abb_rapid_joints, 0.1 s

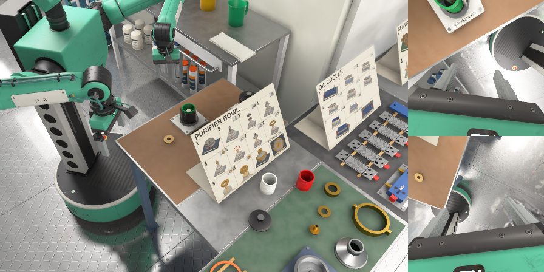R joints -6 125 19 103 127 -92 22, 466 -452 353, 0 0 -100, 0 -100 0, 110. L joints 109 33 -97 119 -75 85 11, 457 82 178, 0 0 -100, -96 -28 0, 70. Torso joints 565. Base. Camera 882 -1031 1115, -15 64 -75, 97 23 0
T_ROB_R: MoveAbsJ [-5.6,125.5,18.7,103.3,127.0,-91.7,21.6], vmax, fine, tool0;
T_ROB_R: g_MoveTo 110.0;
T_ROB_L: MoveAbsJ [108.5,32.7,-97.1,119.3,-75.4,85.0,11.0], vmax, fine, tool0;
T_ROB_L: g_MoveTo 70.4;
Set_torso [565.5];
Set_base [0.0,0.0,0.0];

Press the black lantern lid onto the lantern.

T_ROB_R: MoveAbsJ [-5.5,125.4,18.6,103.3,126.9,-91.7,21.6], vmax, fine, tool0;
T_ROB_L: MoveAbsJ [108.5,32.6,-97.1,119.3,-75.4,85.0,11.1], vmax, fine, tool0;
Set_base [-15.2,-28.6,6.7];
